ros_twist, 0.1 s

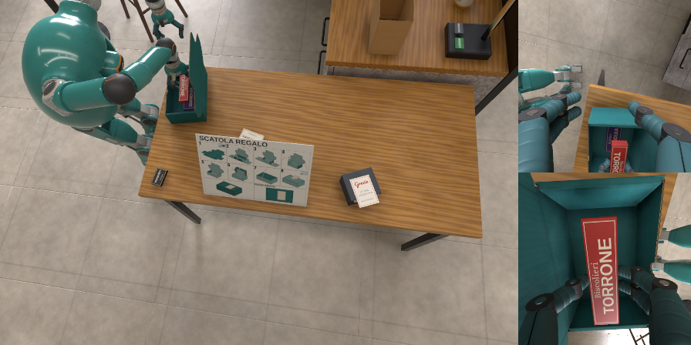R 425 -51 108, -1 -2 -100, -100 -2 1, 36, tips 0 -29 145, 12 24 146, -12 25 146. L 375 163 164, 0 0 -100, 100 2 0, 66, tips 0 42 146, 12 -41 147, -12 -41 147. Base. Camera 848 -910 1364, -8 33 -94, 100 -1 -8

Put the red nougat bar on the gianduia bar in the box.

right_twist: {linear: {x: 0.001, y: 0.000, z: -0.164}, angular: {x: 0.00, y: 0.00, z: 0.00}}
right_gripper: {position: 0.021}
right_thumb: {thumb_x: 0.000, thumb_y: 0.000, thumb_z: 0.000}
right_index: {index_x: 0.000, index_y: 0.000, index_z: 0.000}
right_middle: {middle_x: 0.000, middle_y: 0.000, middle_z: 0.000}
left_twist: {linear: {x: 0.000, y: 0.000, z: 0.000}, angular: {x: 0.00, y: 0.00, z: 0.00}}
left_gripper: {position: 0.067}
left_thumb: {thumb_x: 0.000, thumb_y: 0.000, thumb_z: 0.000}
left_index: {index_x: 0.000, index_y: 0.000, index_z: 0.000}
left_middle: {middle_x: 0.000, middle_y: 0.000, middle_z: 0.000}
cmd_vel: {linear: {x: 0.000, y: 0.000}, angular: {z: 0.00}}
